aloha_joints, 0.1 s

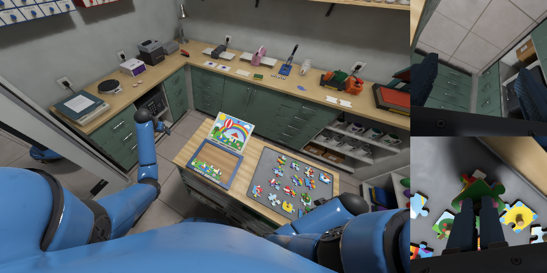R joints 60 -3 117 0 -114 -84, 243 -496 75, 0 -1 -100, -42 91 0, 10. L joints 14 20 102 5 -102 -14, 590 324 168, 35 -1 -94, 3 100 0, 94. Torso joints 765. Base. Camera 104 7 822, 59 6 -81, 9 -100 0
[0.249, 0.347, 1.784, 0.094, -1.789, -0.242, 1.00, 1.041, -0.052, 2.037, -0.007, -1.981, -1.472, 0.11, 0.765, 0.000, 0.000, 0.000]

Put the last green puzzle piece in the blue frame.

[0.248, 0.347, 1.786, 0.094, -1.790, -0.241, 1.00, 0.862, -0.144, 2.127, 0.000, -1.977, -1.080, 0.00, 0.765, 0.000, 0.000, 0.000]
